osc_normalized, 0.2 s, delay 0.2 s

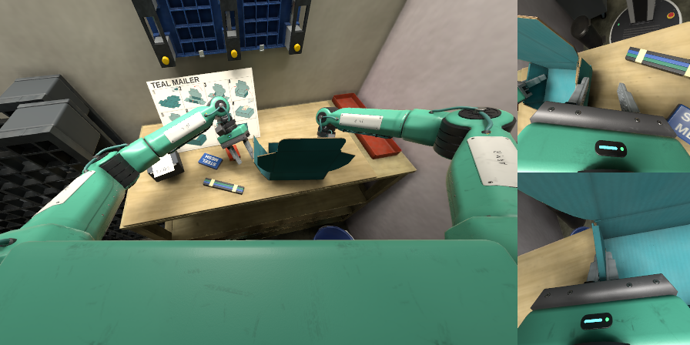R 545 -272 37, -58 -1 -81, -2 100 0, 9. L 542 50 106, -51 -45 -74, -1 86 -51, 55. Base. Head 0 57. Camera 125 0 657, 54 0 -84, 0 -100 0

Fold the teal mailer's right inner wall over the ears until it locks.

[0.000, 0.000, 0.000, 0.000, 0.000, 0.000, 1.00, 0.004, -0.143, 0.035, 0.000, 0.000, 0.000, 0.00, 0.000, 0.000, 0.000, 0.000, 0.000]
